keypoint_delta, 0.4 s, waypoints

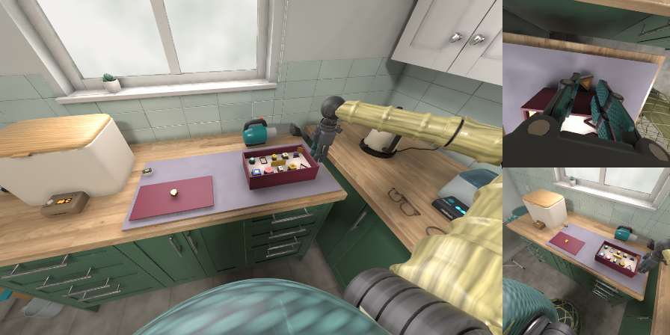R 309 496 624, 0 100 0, 5 0 -100, 30. Base. Head -20 42. Camera 582, 0 67 74, 100 0 0

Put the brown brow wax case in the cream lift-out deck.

R500545499499500500499500500 B500500500
